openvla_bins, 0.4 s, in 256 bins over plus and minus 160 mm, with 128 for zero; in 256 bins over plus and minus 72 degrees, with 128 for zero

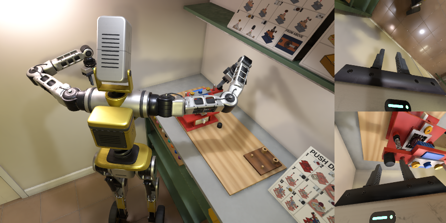R 337 -174 1294, -41 45 79, -59 53 -61, 50. L -468 -191 1335, -1 75 66, -59 53 -61, 32. Base. Camera 987, 0 -75 -66

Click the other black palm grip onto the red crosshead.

144 138 119 127 124 122 116 128 128 128 128 128 128 74 128 128 128
